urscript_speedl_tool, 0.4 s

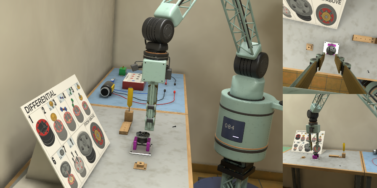R 67 464 1254, 0 100 0, 10 0 100, 47. Base. Camera 584, 2 28 96, 100 -7 0

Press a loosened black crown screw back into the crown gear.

speedl(in_tool([0.001, -0.004, 0.055, 0.00, 0.00, 0.00]), a=5)
rq_move(187)
set_base([0.000, 0.000, 0.000])
